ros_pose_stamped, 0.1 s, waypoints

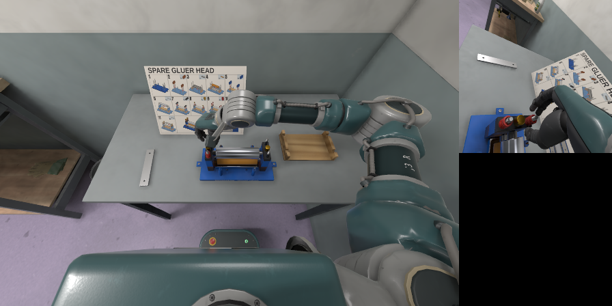R 441 72 147, 2 3 -100, 54 84 4, 30, tips 15 25 125, 24 69 125, 6 69 126, -10 40 66, -21 39 60. Base. Head 0 60. Camera 121 -3 602, 50 0 -86, 0 -100 0
pose: {position: {x: 0.4406, y: 0.0716, z: 0.1471}, orientation: {x: 0.280, y: 0.960, z: 0.017, w: 0.005}}
gripper: {position: 0.0296}
thumb: {thumb_x: 0.0150, thumb_y: 0.0246, thumb_z: 0.1247}
index: {index_x: 0.0241, index_y: 0.0691, index_z: 0.1253}
middle: {middle_x: 0.0061, middle_y: 0.0692, middle_z: 0.1256}
ring: {ring_x: -0.0095, ring_y: 0.0400, ring_z: 0.0660}
little: {little_x: -0.0209, little_y: 0.0388, little_z: 0.0596}
base: {forward: 0.0000, left: 0.0000, turn_left: 0.000}
head: {pan: -0.001, tilt: 1.040}

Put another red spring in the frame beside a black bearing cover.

pose: {position: {x: 0.4506, y: 0.0516, z: 0.1871}, orientation: {x: 0.280, y: 0.960, z: 0.012, w: 0.003}}
gripper: {position: 0.0310}
thumb: {thumb_x: 0.0151, thumb_y: 0.0246, thumb_z: 0.1247}
index: {index_x: 0.0241, index_y: 0.0692, index_z: 0.1253}
middle: {middle_x: 0.0061, middle_y: 0.0693, middle_z: 0.1255}
ring: {ring_x: -0.0095, ring_y: 0.0399, ring_z: 0.0659}
little: {little_x: -0.0207, little_y: 0.0388, little_z: 0.0596}
base: {forward: 0.0001, left: 0.0000, turn_left: 0.000}
head: {pan: -0.015, tilt: 1.036}
